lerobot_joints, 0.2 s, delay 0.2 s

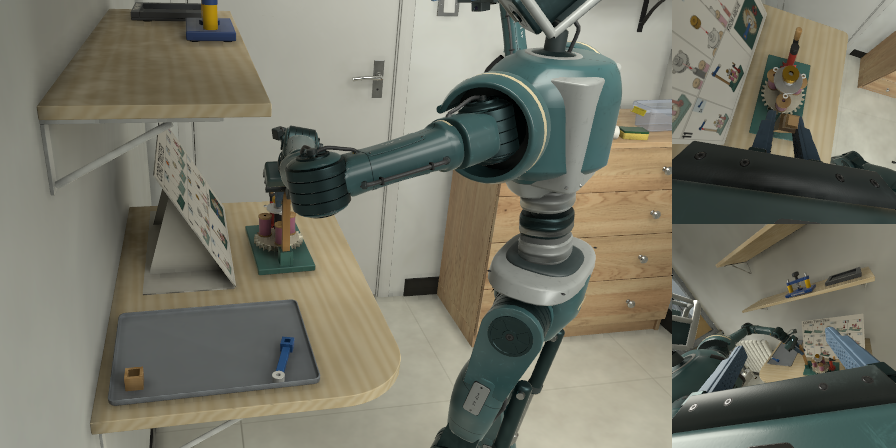R joints 47 48 20 110 -55 88 -7, 355 -270 572, 27 96 -7, 95 -28 -12, 110. L joints 71 65 -84 117 -111 48 15, 484 197 171, 45 -39 -81, -66 -75 0, 24. Torso joints 499. Base. Camera -305 1224 729, 49 -76 -43, -83 -56 4
{"right_j1.pos": 46.7, "right_j2.pos": 48.5, "right_j3.pos": 20.5, "right_j4.pos": 110.0, "right_j5.pos": -54.6, "right_j6.pos": 87.8, "right_j7.pos": -6.7, "right_grip.pos": 100, "left_j1.pos": 71.2, "left_j2.pos": 64.8, "left_j3.pos": -84.4, "left_j4.pos": 116.5, "left_j5.pos": -111.1, "left_j6.pos": 48.0, "left_j7.pos": 14.6, "left_grip.pos": 22, "t1.pos": 498.6, "forward.pos": 0.0, "left.pos": 0.0, "turn_left.pos": 0.0}

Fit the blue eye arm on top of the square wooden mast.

{"right_j1.pos": 46.9, "right_j2.pos": 48.5, "right_j3.pos": 20.4, "right_j4.pos": 109.9, "right_j5.pos": -54.6, "right_j6.pos": 87.7, "right_j7.pos": -6.6, "right_grip.pos": 100, "left_j1.pos": 80.3, "left_j2.pos": 67.1, "left_j3.pos": -81.5, "left_j4.pos": 120.5, "left_j5.pos": -104.0, "left_j6.pos": 56.7, "left_j7.pos": 19.1, "left_grip.pos": 22, "t1.pos": 497.9, "forward.pos": -0.3, "left.pos": 0.1, "turn_left.pos": 0.0}
